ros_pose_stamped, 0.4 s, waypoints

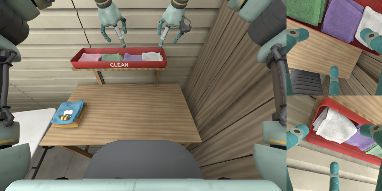R 659 -116 521, 36 11 -93, -3 99 11, 93, tips 0 -54 147, 47 27 147, -47 27 146. L 661 126 526, 39 -13 -91, 77 -50 40, 93, tips 0 55 147, 47 -27 147, -47 -27 147. Base. Head 0 48. Camera 107 0 700, 66 0 -75, 0 -100 0
right_pose: {position: {x: 0.6589, y: -0.1159, z: 0.5206}, orientation: {x: -0.004, y: 0.982, z: 0.057, w: 0.183}}
right_gripper: {position: 0.0926}
right_thumb: {thumb_x: 0.0000, thumb_y: -0.0543, thumb_z: 0.1465}
right_index: {index_x: 0.0470, index_y: 0.0271, index_z: 0.1466}
right_middle: {middle_x: -0.0468, middle_y: 0.0274, middle_z: 0.1465}
left_pose: {position: {x: 0.6605, y: 0.1256, z: 0.5261}, orientation: {x: 0.855, y: 0.473, z: 0.144, w: 0.154}}
left_gripper: {position: 0.0927}
left_thumb: {thumb_x: 0.0000, thumb_y: 0.0549, thumb_z: 0.1469}
left_index: {index_x: 0.0470, index_y: -0.0270, index_z: 0.1472}
left_middle: {middle_x: -0.0467, middle_y: -0.0271, middle_z: 0.1470}
base: {forward: 0.0000, left: 0.0000, turn_left: 0.000}
head: {pan: 0.000, tilt: 0.838}

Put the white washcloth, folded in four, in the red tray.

right_pose: {position: {x: 0.6499, y: -0.1121, z: 0.5244}, orientation: {x: -0.004, y: 0.982, z: 0.057, w: 0.183}}
right_gripper: {position: 0.1044}
right_thumb: {thumb_x: 0.0000, thumb_y: -0.0611, thumb_z: 0.1465}
right_index: {index_x: 0.0533, index_y: 0.0310, index_z: 0.1466}
right_middle: {middle_x: -0.0532, middle_y: 0.0305, middle_z: 0.1465}
left_pose: {position: {x: 0.6487, y: 0.1496, z: 0.5308}, orientation: {x: 0.853, y: 0.471, z: 0.157, w: 0.161}}
left_gripper: {position: 0.1064}
left_thumb: {thumb_x: 0.0000, thumb_y: 0.0619, thumb_z: 0.1465}
left_index: {index_x: 0.0540, index_y: -0.0310, index_z: 0.1463}
left_middle: {middle_x: -0.0535, middle_y: -0.0312, middle_z: 0.1466}
